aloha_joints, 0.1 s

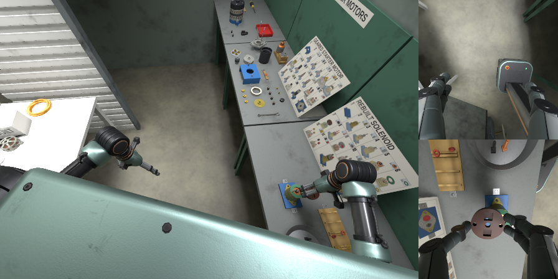R joints -6 24 104 25 -97 -105, 386 -349 946, 0 0 -100, -36 93 0, 55, tips 0 -38 145, 12 34 147, -12 34 147. L joints -27 44 123 38 -88 113, 293 359 979, 0 0 -100, 0 -100 0, 126, tips 0 75 145, 12 -74 147, -12 -74 147. Torso joints 915. Base. Camera 117 17 1660, 49 12 -86, 25 -97 0
[-0.466, 0.771, 2.150, 0.670, -1.544, 1.965, 1.00, 0.000, 0.075, 0.145, 0.012, -0.074, 0.147, -0.012, -0.074, 0.147, -0.107, 0.426, 1.817, 0.431, -1.686, -1.841, 0.43, 0.000, -0.038, 0.145, 0.012, 0.034, 0.147, -0.012, 0.034, 0.147, 0.915, 0.000, 0.000, 0.000]

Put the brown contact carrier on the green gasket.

[-0.466, 0.770, 2.151, 0.669, -1.545, 1.964, 1.00, 0.000, 0.075, 0.145, 0.012, -0.074, 0.147, -0.012, -0.074, 0.147, -0.077, 0.322, 1.832, 0.340, -1.744, -1.930, 0.32, 0.000, -0.034, 0.145, 0.012, 0.031, 0.146, -0.012, 0.032, 0.146, 0.915, 0.000, 0.000, 0.000]
